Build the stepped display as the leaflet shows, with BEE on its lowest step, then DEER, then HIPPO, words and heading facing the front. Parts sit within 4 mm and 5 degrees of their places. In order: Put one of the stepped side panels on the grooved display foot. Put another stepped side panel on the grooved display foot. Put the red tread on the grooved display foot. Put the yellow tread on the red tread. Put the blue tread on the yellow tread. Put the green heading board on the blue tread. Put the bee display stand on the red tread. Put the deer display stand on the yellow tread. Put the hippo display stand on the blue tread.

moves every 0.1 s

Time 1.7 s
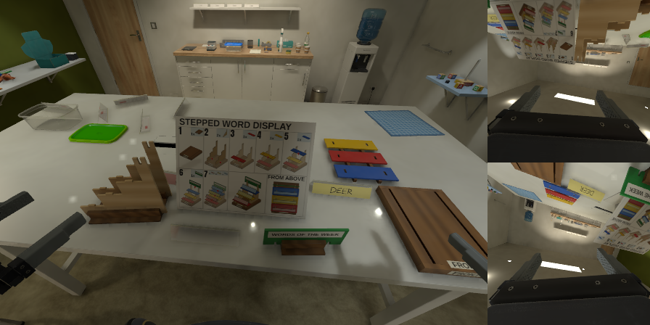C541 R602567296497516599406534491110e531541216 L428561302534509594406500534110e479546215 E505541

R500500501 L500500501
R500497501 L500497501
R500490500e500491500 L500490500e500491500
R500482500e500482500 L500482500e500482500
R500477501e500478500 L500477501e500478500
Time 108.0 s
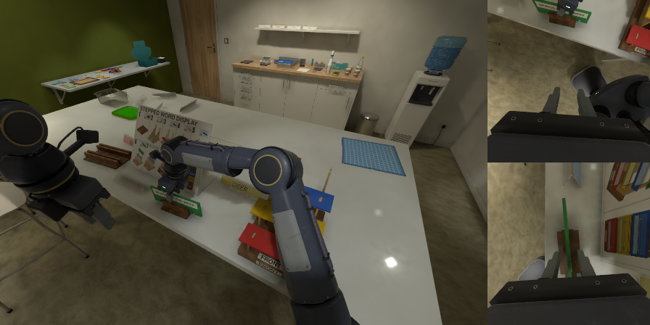C538 R438634380472595512540500592034e520563332 L431583315505599514596499471034e421535229 E479538

R501514499
R501507499
hold
hold
hold
R501499499500500500466
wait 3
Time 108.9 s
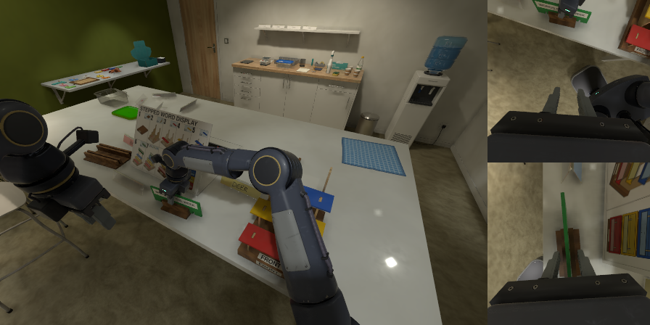C538 R438637380472595512540500592031e520564333 L431583315505599514596500471034e421535229 E479538

hold
hold
hold
hold
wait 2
R500487499
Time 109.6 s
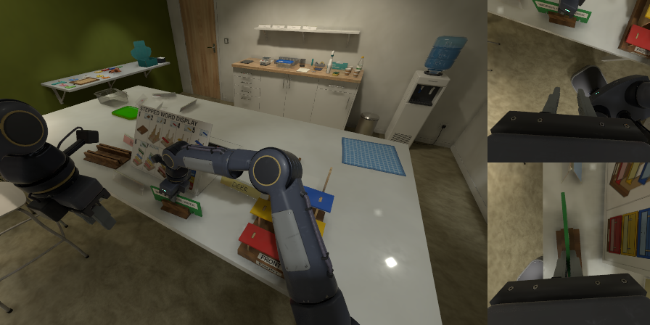C538 R438637380472595512540500592005e520564333 L431583315505599514596500471034e421535229 E479538

R501474499
R503465498
R507462499
R521464498
R536467498
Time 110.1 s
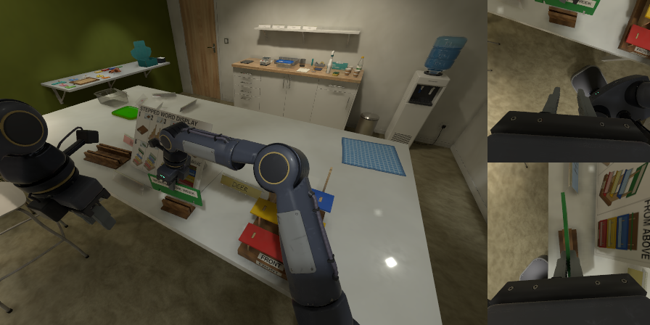C538 R442620380472595512540500592005e524558329 L431583315505599514596499471034e421535229 E479538

R547469497500501500500
R553470497500502500500e543481486
R556470497
R556471499499501500500
R556470500500501500500
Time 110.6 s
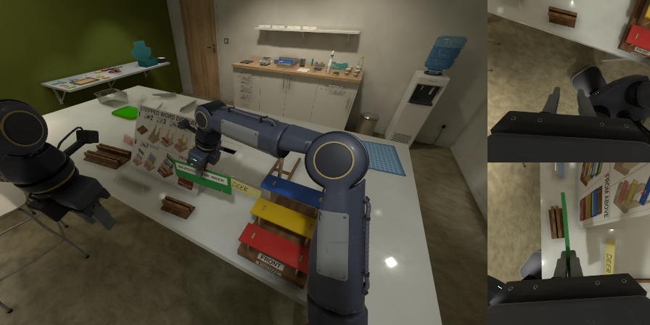C538 R469604379471595513542500591005e546548320 L431583315505599514596499471034e421535229 E479538

R555472500500501500500
R556471501
R555472502500501499500
R556471502500502499500
R555473501
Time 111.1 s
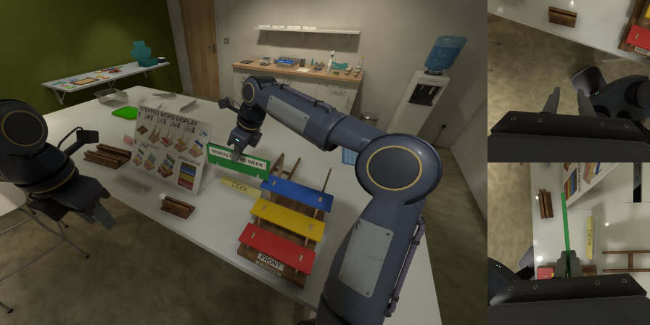C538 R496591380472595514543500590005e560542308 L431583315505599514596499471034e421535229 E479538

R557473500500502500500
R557475498
R556477497500501500500
R556479496500501500500
R552482494
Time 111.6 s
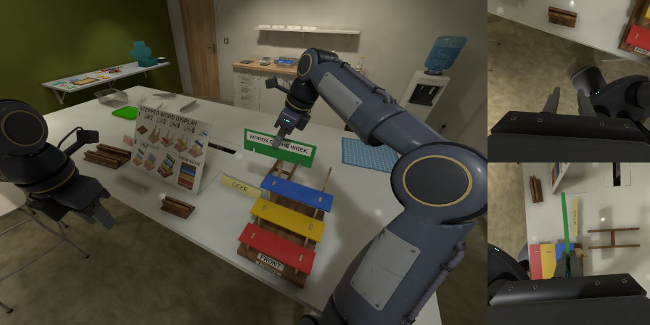C538 R530576380472595515546500589005e567540298 L431583315505599514596500471034e421535230 E479538

R548484493500501499500
R539490494
R530496496500501500500
R519505497
R510512497
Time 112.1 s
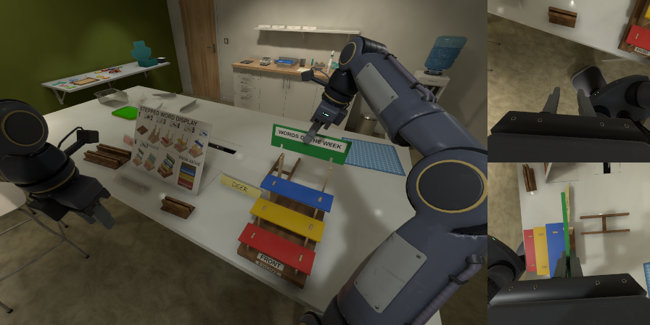C538 R548572378472595515547500588005e570539294 L431583315505599514596500471034e421535230 E479538

R504515498
R501513499
R500507499
R500502498
hold
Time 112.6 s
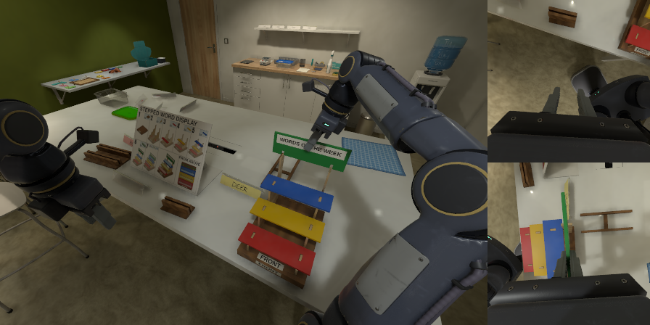C538 R550579377472595515547500588005e570539292 L431583315504599514596500471034e421535230 E479538

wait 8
R499499498
hold
hold
hold
hold
R499500498499501499500
R499502498
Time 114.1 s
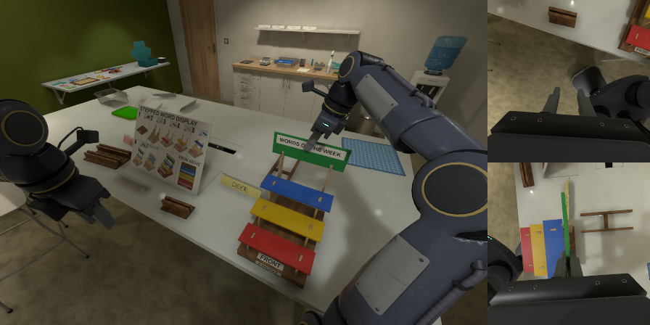C538 R550579377473595514547500588005e570539292 L431583315504599514596500471034e421535230 E479538

R499504499
R500505499
R500505498
R500504498
R500504498
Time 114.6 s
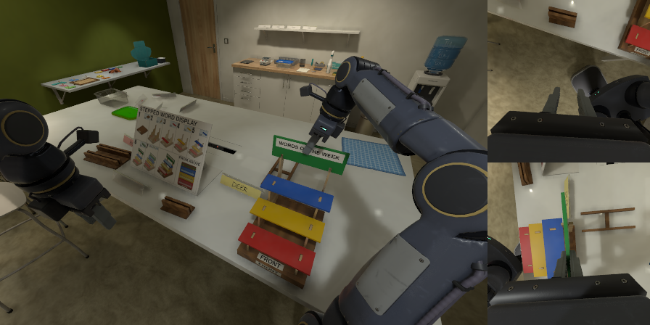C538 R550582377473595514548500588005e570539292 L431583315504599514596500471034e421535230 E479538

R500505498
R500505499
R500504499
R499505499
R499505498
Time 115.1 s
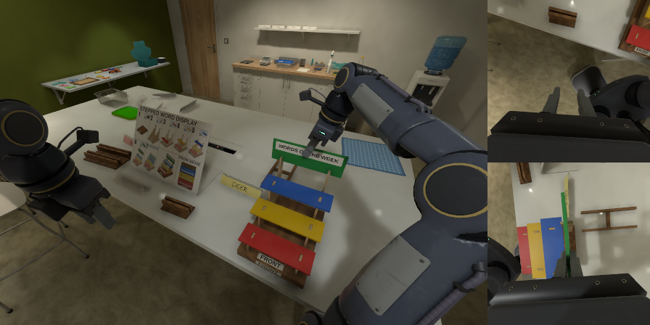C538 R550585377473595514548500588005e570539291 L431583315504599514596500471034e421535230 E479538

R500504498
R500504498
R500505498
R499505498
R499505498
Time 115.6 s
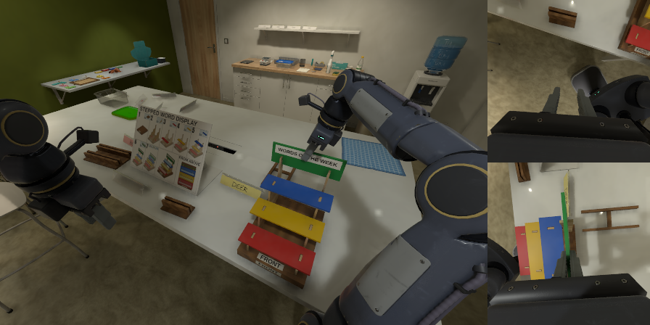C538 R550588377473595514548500588005e570538291 L431583315504599514596500471034e421535230 E479538

R500503498
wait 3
R499500499500500500529
hold
hold
R500500498
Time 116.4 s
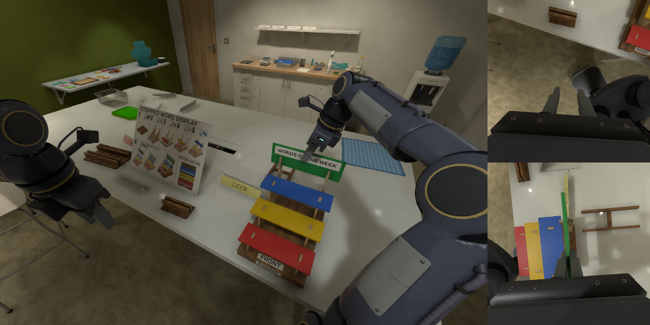C538 R549589377473595515548500588005e570538291 L431583315504599514596500471034e421535230 E479538

hold
hold
R500499499
hold
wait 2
R500490498
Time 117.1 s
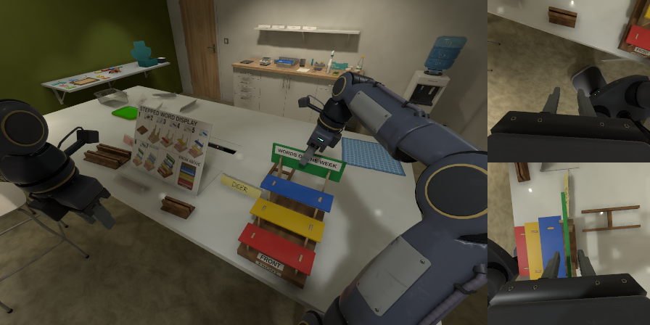C538 R550589377473595514548500588034e570538291 L431583315505599514596500471034e421535230 E479538

R500481499
R500474499
R499470499
R499470498
R500473498
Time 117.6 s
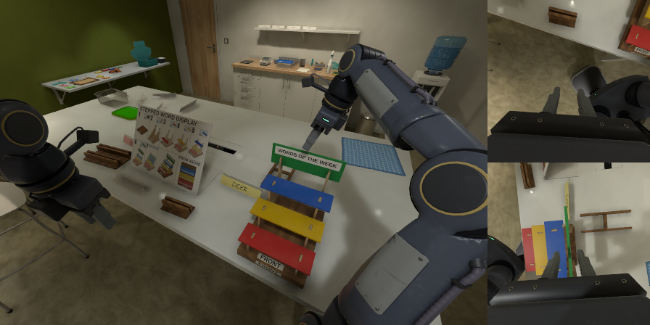C538 R549574377473595515548500588034e570539293 L431583315504599514596500471034e421535230 E479538

R500479499
R500485499
hold
R500497499
hold
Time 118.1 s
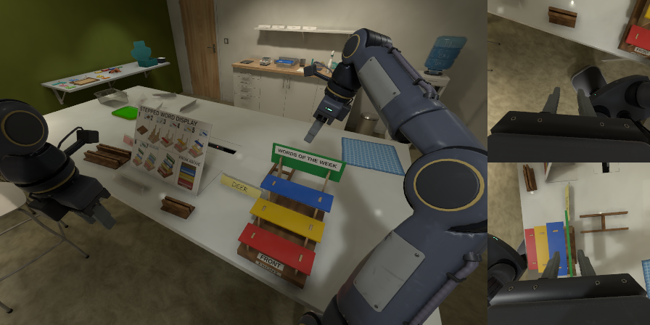C538 R550569377473595514548500588034e569539295 L431583315504599514596500471034e421535230 E479538

hold
hold
B502503496
B507509490
B512516482
B517522475
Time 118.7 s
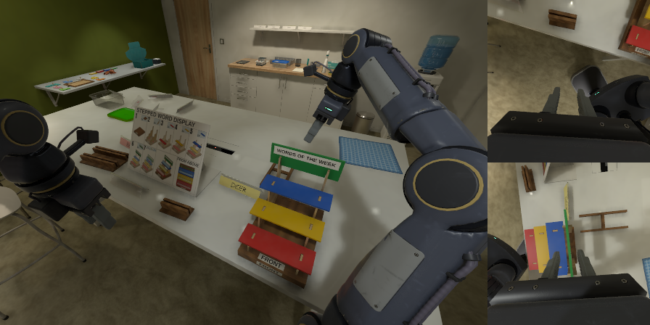C538 R549569377473595514548500588034e568540295 L431583315504599514596500471034e420535230 E479538

B521527468
B526532461
B531537455
B534541450
B537545446
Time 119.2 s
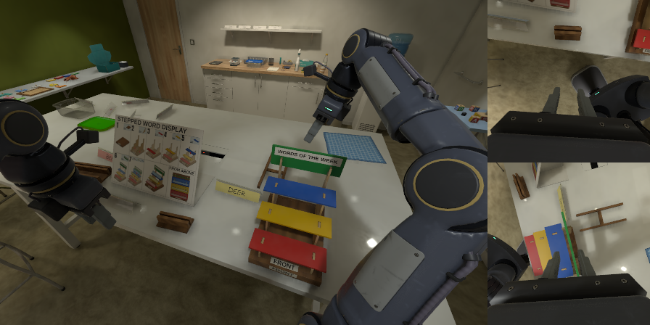C538 R549569377473595515548500588034e569540295 L431583315504599514596500471034e420535230 E479538

B540548441
B542550438
B544552436
B546555433
B547555433
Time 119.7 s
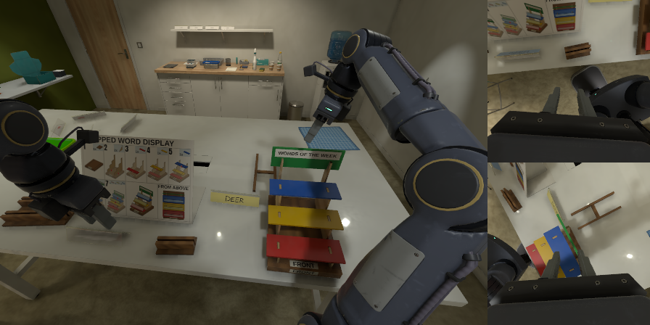C538 R549569377473595515548500588034e567540295 L431583315504599514596500471034e416535233 E479538

B546555433
R501500499 B546554433
B543551438
B541548441
B539547442
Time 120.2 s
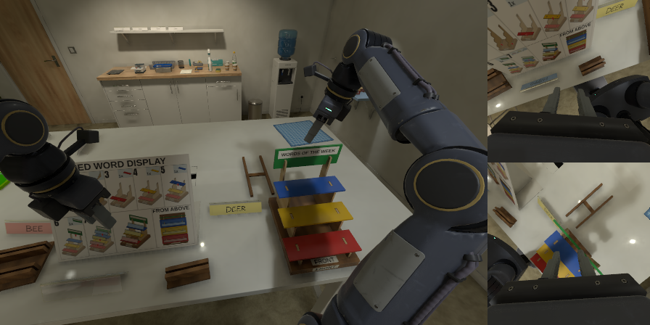C538 R550569377473595515548500588034e570539295 L431583315505599514596499471034e421535230 E479538

B536544446
B533540452
B528534459
B524530464
B519524471
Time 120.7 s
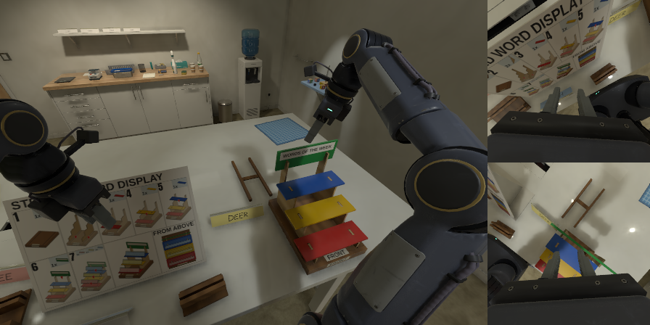C538 R550569377473595514548500588034e570539294 L431583315505599513596499471034e421535229 E479538

B515519477
B510513485
B504506493
hold
hold
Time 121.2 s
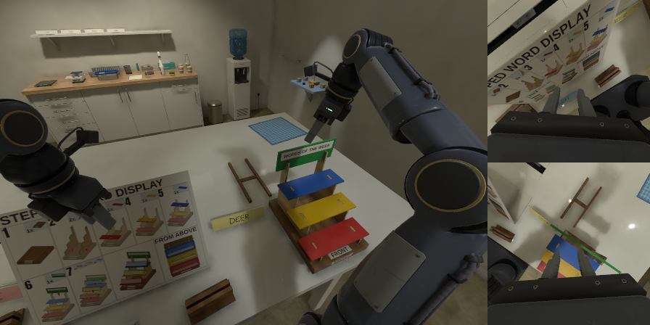C538 R550569377473595515548500588034e570539294 L431583315505599514596499471034e421535229 E479538

hold
hold
hold
hold
hold
E503500
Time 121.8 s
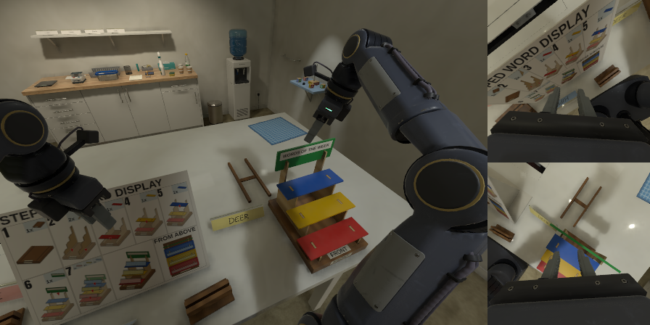C538 R550569377473595514548500588034e569539295 L431583315505599514596500471034e421535230 E479538

E519501
E547502
E581503
E611504
E635505
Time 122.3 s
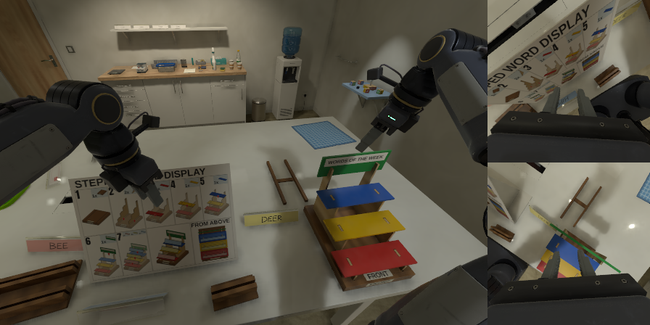C538 R581569364477595520566500575034e582539279 L451583329507599512587500451034e422535248 E492538

E648506
E650506
E642505
E622505
E594504
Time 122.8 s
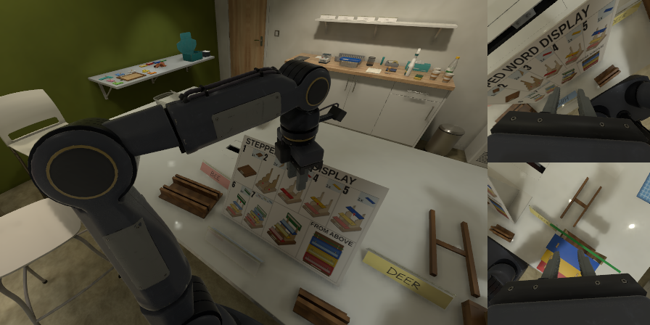C540 R653569262499595531600500501034e591539205 L541582336514599503522500402034e461535303 E540540

E559502
hold
hold
hold
hold
